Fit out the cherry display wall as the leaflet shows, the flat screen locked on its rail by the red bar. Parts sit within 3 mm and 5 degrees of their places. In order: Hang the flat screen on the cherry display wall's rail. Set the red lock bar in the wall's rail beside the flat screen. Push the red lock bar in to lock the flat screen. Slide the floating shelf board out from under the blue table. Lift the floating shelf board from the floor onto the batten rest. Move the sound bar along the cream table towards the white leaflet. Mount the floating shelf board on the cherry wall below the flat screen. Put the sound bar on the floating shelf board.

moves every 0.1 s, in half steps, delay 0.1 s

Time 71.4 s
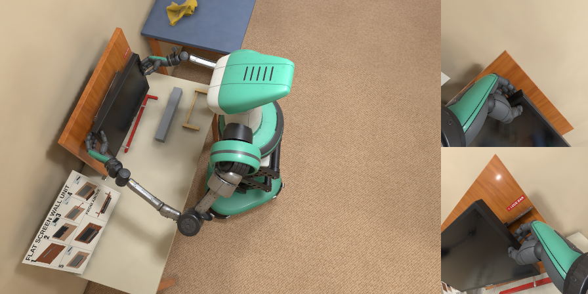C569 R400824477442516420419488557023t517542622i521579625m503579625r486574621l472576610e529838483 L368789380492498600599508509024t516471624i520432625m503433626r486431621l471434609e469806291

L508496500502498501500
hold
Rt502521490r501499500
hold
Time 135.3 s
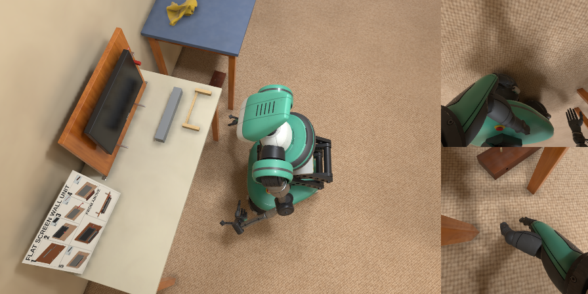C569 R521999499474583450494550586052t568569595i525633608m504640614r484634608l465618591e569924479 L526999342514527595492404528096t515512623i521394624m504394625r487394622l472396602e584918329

B498491508
B496483517
B493467531
B492455541
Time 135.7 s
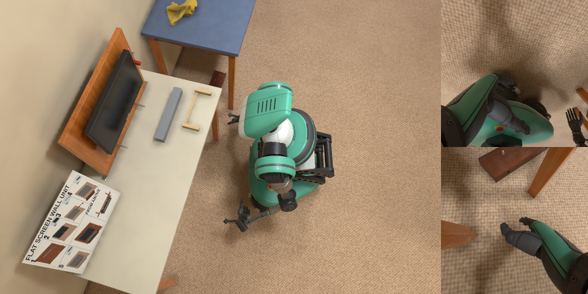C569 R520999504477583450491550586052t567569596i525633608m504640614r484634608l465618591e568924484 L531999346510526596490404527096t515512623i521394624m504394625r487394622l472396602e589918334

Rt500500499 B492451545
Rt501500499 B492455542
B494465533
Rt501500499 B496480519
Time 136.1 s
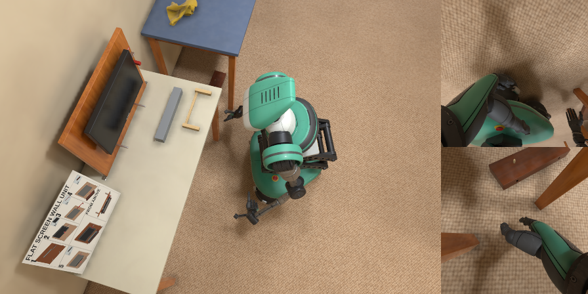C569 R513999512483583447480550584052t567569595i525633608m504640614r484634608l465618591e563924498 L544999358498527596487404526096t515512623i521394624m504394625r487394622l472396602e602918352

B500490510
B505485513
B510470525
B513457535
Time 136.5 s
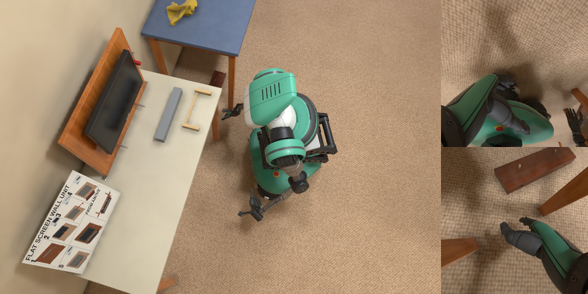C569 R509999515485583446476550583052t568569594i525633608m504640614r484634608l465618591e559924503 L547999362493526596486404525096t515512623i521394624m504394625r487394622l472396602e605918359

Rt500500501 B514453538
Rt499500501 B513458534
B509471524
B504487511
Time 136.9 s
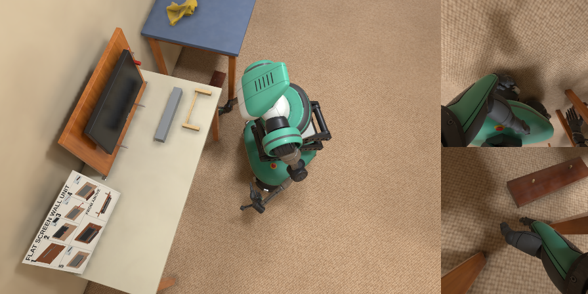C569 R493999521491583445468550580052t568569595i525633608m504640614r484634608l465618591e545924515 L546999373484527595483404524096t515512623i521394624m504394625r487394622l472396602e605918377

B506490505
B514481506
B523469510
B525466511
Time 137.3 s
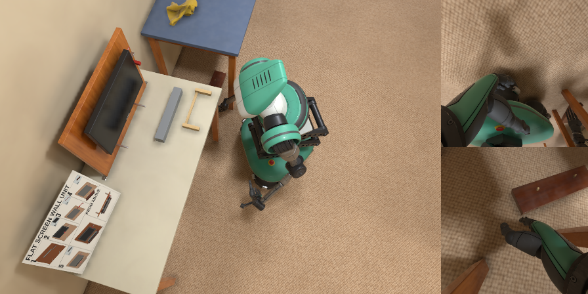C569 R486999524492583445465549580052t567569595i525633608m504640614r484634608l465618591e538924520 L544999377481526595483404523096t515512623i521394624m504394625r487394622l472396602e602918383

B520473509
B509487505
hold
hold
